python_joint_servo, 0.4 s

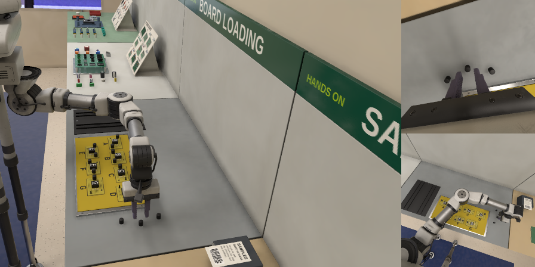R joints 15 92 90 78 88 90 -2, 596 -487 898, 0 0 -100, -100 1 0, 28. Torso joints 628. Base. Camera 439 -1419 1729, 30 82 -48, 95 -29 9
arm.servo_j([0.259, 1.602, 1.574, 1.360, 1.538, 1.576, -0.042])
arm.gripper.move(0.028)
torso.move(0.628)
base.move(0.000, 0.000, 0.000)

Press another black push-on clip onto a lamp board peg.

arm.servo_j([0.258, 1.596, 1.579, 1.360, 1.546, 1.566, -0.041])
